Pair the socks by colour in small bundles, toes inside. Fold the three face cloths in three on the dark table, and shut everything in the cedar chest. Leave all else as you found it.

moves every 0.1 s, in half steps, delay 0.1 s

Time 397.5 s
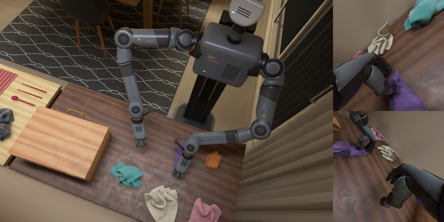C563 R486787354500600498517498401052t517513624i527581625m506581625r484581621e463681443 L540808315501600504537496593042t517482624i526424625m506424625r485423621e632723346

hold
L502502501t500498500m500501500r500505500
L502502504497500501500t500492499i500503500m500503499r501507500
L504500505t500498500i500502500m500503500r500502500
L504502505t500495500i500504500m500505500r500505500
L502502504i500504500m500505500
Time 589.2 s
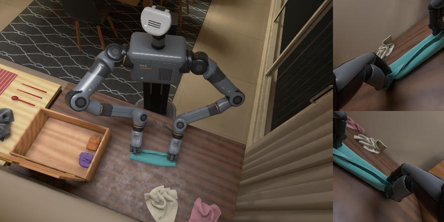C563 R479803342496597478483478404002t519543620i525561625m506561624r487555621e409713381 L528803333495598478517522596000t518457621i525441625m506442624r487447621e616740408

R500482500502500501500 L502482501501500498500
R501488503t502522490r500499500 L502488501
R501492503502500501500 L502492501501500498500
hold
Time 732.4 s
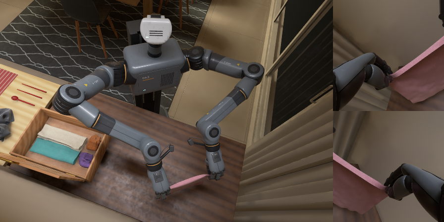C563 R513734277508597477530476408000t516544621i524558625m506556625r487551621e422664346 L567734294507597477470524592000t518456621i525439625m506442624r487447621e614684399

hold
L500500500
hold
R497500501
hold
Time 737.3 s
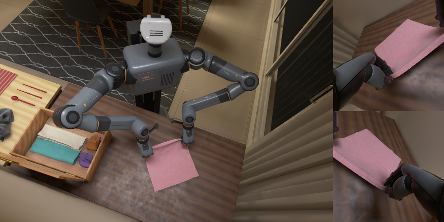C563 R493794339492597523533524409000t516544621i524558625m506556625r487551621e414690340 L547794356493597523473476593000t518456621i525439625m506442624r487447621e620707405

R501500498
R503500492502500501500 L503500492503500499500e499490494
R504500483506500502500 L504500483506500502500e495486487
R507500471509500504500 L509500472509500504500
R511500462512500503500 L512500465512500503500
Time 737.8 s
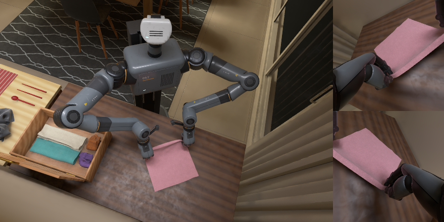C563 R494794335490596527533528410000t516544621i524558625m506556625r487551621e416688339 L548794353492596527474472592000t518456621i525439625m506442624r487447621e620705404

R514502458514500505500 L515502457513500502500m500508497
R514502454514500505500e533482486 L514504454515500503500
R514506454511500505500e537484484 L515506452514500505500
R515510452511500505500 L515512452512500503500
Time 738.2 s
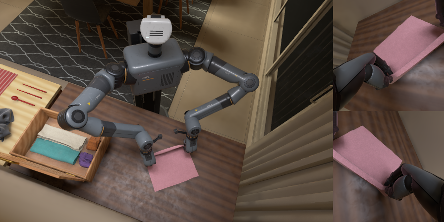C563 R497794327487593535532537413000t516544621i524558625m506556625r487551621e421686337 L551794345490593536474462589000t518457621i525439625m506443624r487447621e618703400

R513516456512500503500 L513516456511500502500t503477488i498520492m500508496
R515518457512500503500 L512520457509500504500
R512524460509500504500 L512524460509500504500
R511526462508500503500 L513526463509500501500
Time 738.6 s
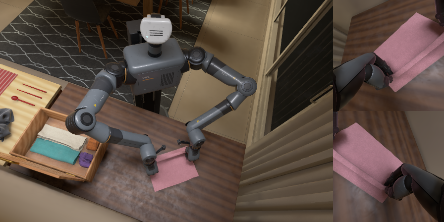C563 R500799317484588544530547417000t516544621i524558625m506556625r487551621e431687333 L554799335487588545476453585000t518457621i525440625m506443624r487447621e613705393

R510528468 L511528469506500502500
R507526476502500501500t505525487 L507528476
R503522485502500501500e522514493 L506522485502500501500
R504514491 L504514491
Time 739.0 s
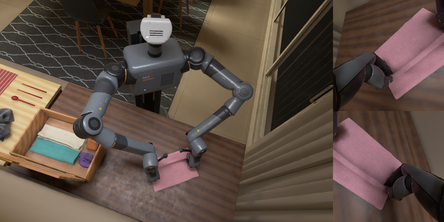C563 R502805312483587547530550419000t516544621i524558625m506556625r487551621e436691331 L556805329486586548476450583000t518457621i525440625m506443624r487447621e610708389

hold
L500502500
hold
R498500499
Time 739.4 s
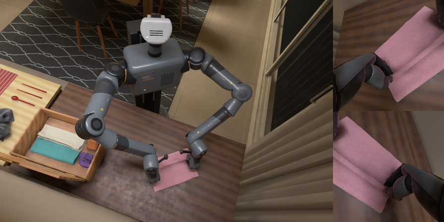C563 R502805311483587547530550419000t516544621i524558625m506556625r487551621e437691331 L556805329486587548476450583000t518457621i525440625m506443624r487447621e609709389

hold
Rt503517493i499485494m500494497r500502500 L501500498t501484493i499515495m500505498r500498500
R501500498t502501499i500496498m500500499r499507500 L502500497t499499499i500506498m500500499r499494500
R501500496t501490502i500503499m500505500r499508500 L501500496t499510502i500500499m500496500r499492500
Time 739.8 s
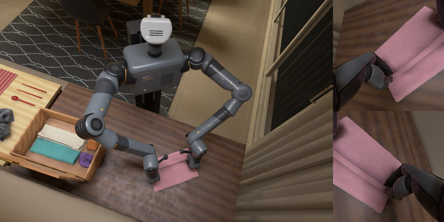C563 R502806311483587547530550419000t516543622i524558625m506557625r487553621e437692331 L556806328486587548476450583000t518458621i525440625m506442624r487445621e609709388

R502502494t501491502i500500499m500502499 L501500496t498510502m500497500r500495500
Rt500488502i500504500m500505500r499506500 L501500496t499512502i500497500m500495501r500496500
R502500497t500494501m500503500 L501502496t499507501i500496501r500497500
R503500495t500495500i500505500m500505500r500506500 L501502496i500496500m500496500r500496500
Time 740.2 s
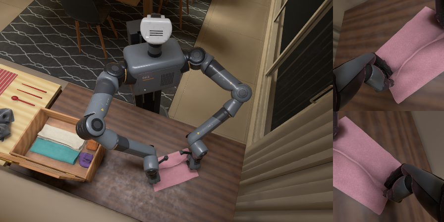C563 R503806310483587547530550419014t517531624i525562625m506562624r486561621e437692331 L556806327486587548476450583016t517470623i525438624m506437625r486438621e609709388

R502500494t500498500i500502500m500502500r500503500 L502500497t500502500i500497500r500496500
R501500496t500496500i500504500m500504500r500505500 L503500495t500503500i500496500m500495500r500496500
R501500496t500497500m500502500r500502500 L502500494
R504496491497500501500t500494500i501506500m500505500r500505500 L502496489497500498500t500505500i500495500m500493500r500495500
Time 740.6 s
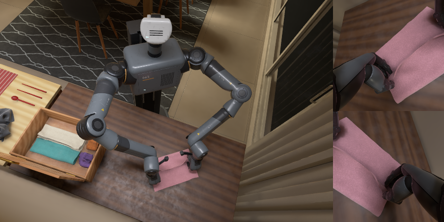C563 R503806309483587547530550419022t517528624i525566624m506566624r486566621e438692331 L557806326486587548476450583022t516473623i525434624m506434624r486433621e609710388

R507490483492502497500t500496500 L507492483492498497500i500495500m500493500e498492496
R511484473486504495500 L511486473486498495500m500494501e503488502
R511482466480504494500 L514482466480498494500i500499500m500499500e503492502
R511480462472502491500 L514478461474496492500m500502500
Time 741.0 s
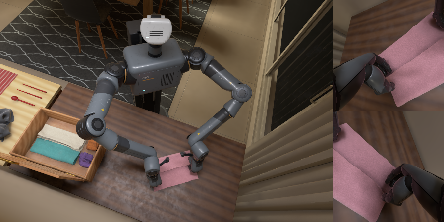C563 R505804304486590541529543415029t517524624i526570624m506570624r485570621e438692331 L559804321488590541474457587031t516476623i526430624m506427625r485430621e609708387

R511478462469502489500 L515478460467496492500
R511484466466502489500 L513484463465498491500
R512488467465502488500 L515488464466498489500
R513494470469500489500e484522502 L512494467468500490500
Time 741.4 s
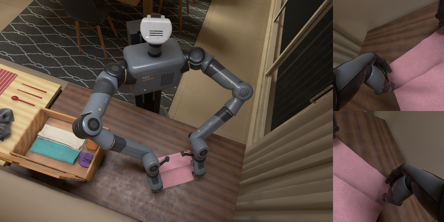C563 R508800294495599515530516406030t517524624i526570624m506570624r485570621e433694332 L563800311495599515470484594030t516477623i526430624m506430624r485429621e611709390

R510496471473500489500 L510496471471500493500
R509498480480500494500 L507498478480500494500
R505500486486500495500 L506498485486500495500
hold
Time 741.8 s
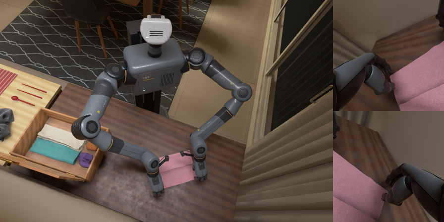C563 R510799289500600499531499405030t517524624i526570624m506570624r485570621e431698332 L565799305500600499469501595030t516477623i526430624m506430624r485429621e611713392

R499500497
L500500500
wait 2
R500504500 L501504496e496496495
R498508499500502500500 L500508490500502500500
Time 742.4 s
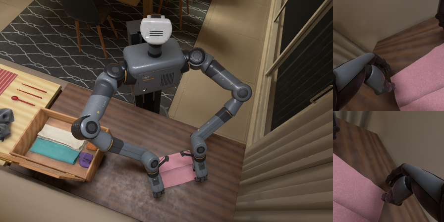C563 R510799288501600499531499405030t517524624i526570624m506570624r485570621e431698332 L565799305501600499469502595030t516477623i526430624m506430624r485429621e611713392

R498514499500504500500 L499512487500504500500
R499520497500504500500 L500518486500504500500
R499524497500504500500 L499524487500504500500
R499526497 L500526490
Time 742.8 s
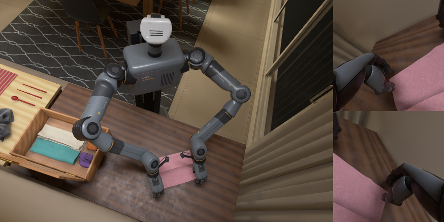C563 R510803288501600499528499404030t517524624i526570624m506570624r485570621e432701331 L565802302501600499472501596030t516477623i526430624m506430624r485429621e609715389

R498526499500502500500 L500526493499502502500
R498522499 L499524494
R500518500 L498518496
R500512500 L500512500498500499500
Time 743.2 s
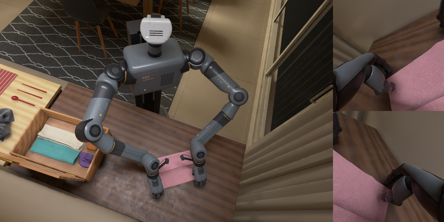C563 R510807287500600499527499404030t517524624i526570624m506570624r485570621e433705331 L565808300500600499473501596030t516477623i526430624m506430624r485429621e608718389

R500506500 Lt501499500
L502508501
Rt500499500
hold
Rt500501500i500498500m500498500r500498500 Lt501498500i500502500m500502500r500502500
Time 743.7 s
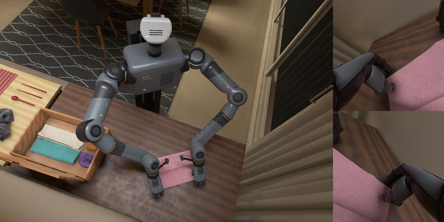C563 R510809288501600499527499404030t517524623i526570624m506570624r485570621e433706331 L565808300500600498473502596031t516477623i526430624m506430624r485429621e608719389

Rt501504500i500499500m500499500r500495500 Lt501496500i500501500m500501500r500505500
R499506502497500501500t501511498i500496499m500498499 L501508503t501488498i500506499m500503499
Rt500503500i500497500m500497500r500498500 L501508503498500499500t501496500i500503500m500503500r500502500
Rt501509498i500495499m500497499r500497500 Lt501494499i500503500m500502500r500503500
R497506501498502499500t502518494i499489497m500494498e500500500 L502506501498500499500t502485496i499508498m500505499r500503500
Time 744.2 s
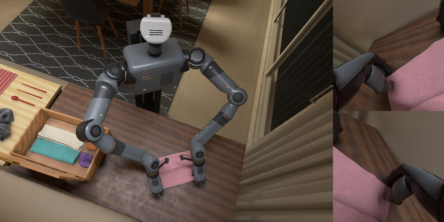C563 R510809288501600498527498404021t517529623i525566624m506567624r486565621e433706331 L564808301501600497473503596021t517471623i525434624m506433624r486434621e608719389

Rt503528489i499484495m500491497r500497500 L501508503t503473490i499515495m500508497r500504500
R499504502498500499500r500498500 L501506503497500501500t503474489i499515495m500509497
R501502503496500499500t502516493i499489497m500494499r500497500 L501502503496500499500t502482492m500507498r500503500
R499500504496500499500t503516493i499488496r500497500 L499502504496500499500i499511497r500503500
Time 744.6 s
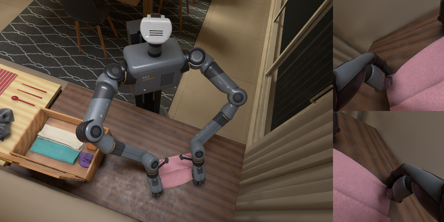C563 R510809288501600497526497404000t517543619i525560622m506560622r486562621e433706331 L564809301501600496474504596002t518458619i525441622m506439622r486438621e608720389

R499502504496500499500t503517492i499486495m500495499r500496500 L499502504496500499500t503483492i499513496m500506499r500503500
R498502503496500499500t503518492i499485495m500495499r500496500 L499502504496500499500t503482492i499514495m500507498r500503500
R498502503496500499500m500495499 L501502503497500498500t503481492i499515495m500507498r500503500
R499502502t503518492i499484495m500495499r500498500 L501502503497500498500t503481491m500507498r500503500
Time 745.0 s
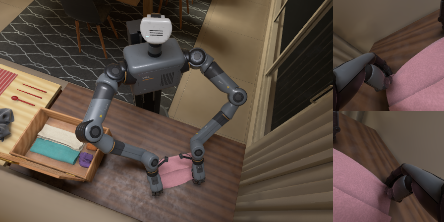C563 R509809289502600493526492404000t518544619i525561623m506557622r486557621e432708332 L564809302501600492473508596000t518457620i525441623m506441623r486442621e609721391

Rt503519491i499483494m500495498r500498500 Lt503480491i499516494m500507498e499496497
Rt503520491i499482494m500495498r500498500 Lm500508497r500502500
Rt503520490m500495498r500498500 Lt503479490i499517494
Rt503521490i498481493 Lm500508497r500502500
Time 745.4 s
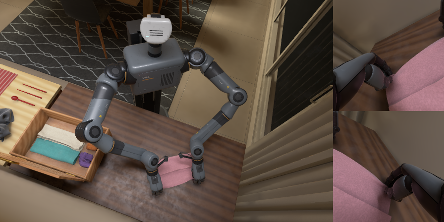C563 R509809289502600492526491404000t517544620i525561624m506555622r487555621e432708332 L564809302502600491473509596000t518457620i525441624m506442624r487444621e609720390

Rm500494498r500498500
R499502502500500500500 Lt503478490i499518493m500509497
R499496502t504521490 L501496503t503478489r500501500
R499488502t504522489i498480492r500499500 L501488503t503477489i498519493
R499474504 L499476504m500509496r500502500
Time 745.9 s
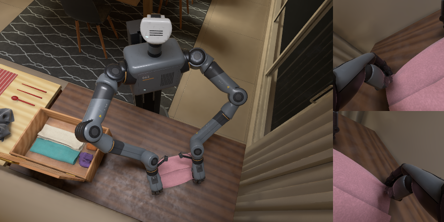C563 R509808289502600491526491404000t517545620i525561625m506554623r487553621e431707332 L564808302502600491474509596000t517457621i525441625m506443624r487446621e609720391

R499462509498500499500m500495498 L498464511498500499500t503476488
R496458517497500498500i498479492r500499500e483470503 L496460517496500499500i498519492m500509496
R492460523496500499500m500495498 L493460522496500499500
R492464530496500499500 L492464530496500499500t504476488i498520492r500501500
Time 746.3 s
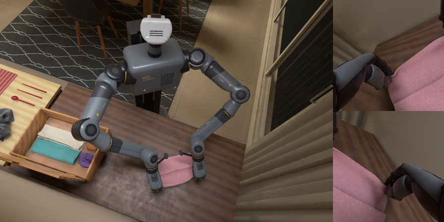C563 R509800292503599490526489404000t516546620i525560625m506552622r487552621e427701333 L564801305503599489473511596000t517457621i525441625m506446623r487448621e612716394

R490470537496500499500r500499500 L490468537496500499500
R489478541496500499500t505521490 L488478543497500498500e515490520
R489488545496500499500 L487488544497500498500i498521491m500507497e514494519
R488494547496500499500i498479491 L489494545496500499500t505478489m500506498r500501500e510496517
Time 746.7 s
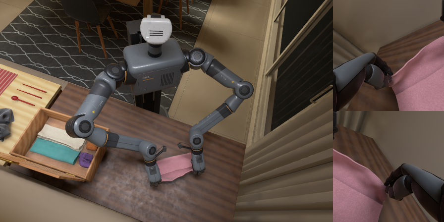C563 R506794300504599486526486405000t516547620i525560625m506552623r487551621e422700335 L561794313504599486474514595000t516454620i524442625m506448623r487449621e616714398

R488498547496500499500t505521489i498478491m500494497r500499500 L488498547496500499500
R488504547494500498500 L488502547494500498500
R488512547e491514503 L486510549494500498500r500501500
R489518545496500499500e498518499 L489518545m500508496
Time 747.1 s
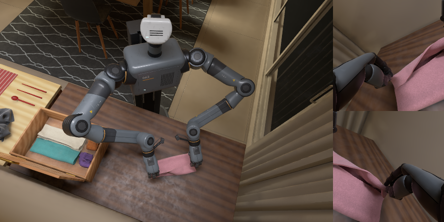C563 R503794310505598482526481405000t515547620i525560626m506552623r487550621e419702336 L558794323505598482474519595000t516451619i524446624m506447624r487450621e618715403

R489526541496500499500e503522499 L490526539498500499500
R492530533t505521489 L492528533r500498500
R493530524 L492528526
R494522515 L494524515
